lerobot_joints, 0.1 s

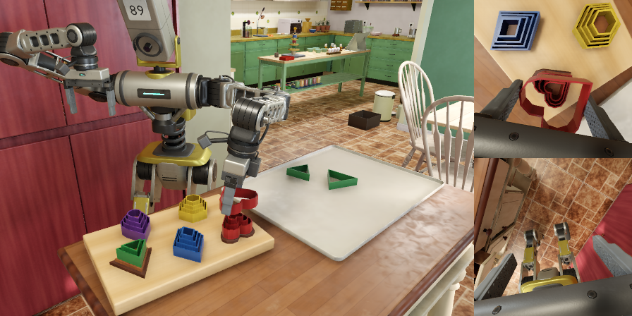R joints 127 36 -90 112 -54 98 -101, 325 -107 252, 0 0 -100, 0 -100 0, 110. L joints 96 45 -83 56 97 -100 -82, 552 345 128, -2 -17 -99, -100 9 0, 85. Torso joints 402. Base. Camera 1269 465 546, -91 -14 -40, -15 99 1
{"right_j1.pos": 126.8, "right_j2.pos": 36.0, "right_j3.pos": -90.1, "right_j4.pos": 111.9, "right_j5.pos": -54.1, "right_j6.pos": 98.3, "right_j7.pos": -101.4, "right_grip.pos": 100, "left_j1.pos": 95.6, "left_j2.pos": 44.7, "left_j3.pos": -83.4, "left_j4.pos": 56.2, "left_j5.pos": 97.4, "left_j6.pos": -99.8, "left_j7.pos": -82.0, "left_grip.pos": 77, "t1.pos": 402.5, "forward.pos": 0.0, "left.pos": 0.0, "turn_left.pos": 0.0}

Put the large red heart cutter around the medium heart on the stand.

{"right_j1.pos": 126.8, "right_j2.pos": 36.0, "right_j3.pos": -90.1, "right_j4.pos": 111.9, "right_j5.pos": -54.1, "right_j6.pos": 98.3, "right_j7.pos": -101.4, "right_grip.pos": 100, "left_j1.pos": 95.0, "left_j2.pos": 44.0, "left_j3.pos": -83.4, "left_j4.pos": 55.1, "left_j5.pos": 97.3, "left_j6.pos": -99.5, "left_j7.pos": -82.9, "left_grip.pos": 74, "t1.pos": 402.5, "forward.pos": 0.0, "left.pos": 0.1, "turn_left.pos": 0.0}
